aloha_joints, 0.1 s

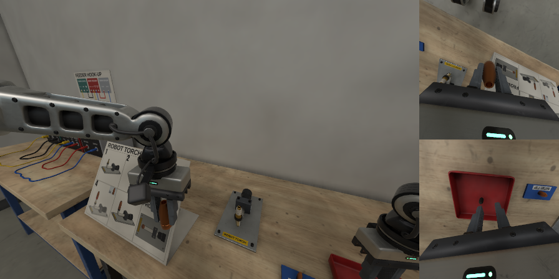R joints 92 67 -98 112 -92 84 -142, 404 -300 80, 0 0 -100, -11 99 0, 26. L joints 133 45 -118 122 -63 80 -113, 349 169 208, 0 1 -100, 0 100 1, 25. Torso joints 424. Base. Camera 131 20 479, 92 20 -34, 21 -98 0
[2.313, 0.793, -2.061, 2.126, -1.102, 1.392, -1.980, 0.23, 1.604, 1.164, -1.712, 1.946, -1.602, 1.461, -2.470, 0.24, 0.424, 0.000, 0.000, 0.000]

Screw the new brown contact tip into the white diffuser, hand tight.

[2.313, 0.794, -2.061, 2.126, -1.102, 1.391, -1.980, 0.00, 1.593, 1.057, -1.711, 1.973, -1.612, 1.452, -2.455, 0.24, 0.425, 0.000, 0.000, 0.000]
